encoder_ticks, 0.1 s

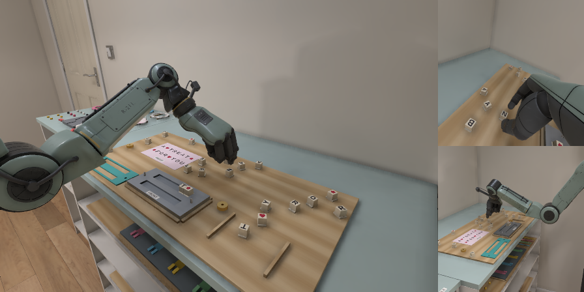R joints -59 26 90 -39 -97 85, 511 468 931, 18 25 -95, 85 -53 2, 14, tips 19 33 148, 21 79 150, 8 53 89, -13 49 80. Torso joints 656. Base. Camera 558 -117 1220, -9 91 -40, 100 10 -1
1377,2348,3073,1607,939,3018,14,19,33,148,21,79,150,8,53,89,-13,49,80,656,0,0,2048

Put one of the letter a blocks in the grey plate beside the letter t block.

1358,2415,2948,1557,909,3198,14,20,33,148,21,78,150,8,53,89,-13,48,79,656,0,0,2048
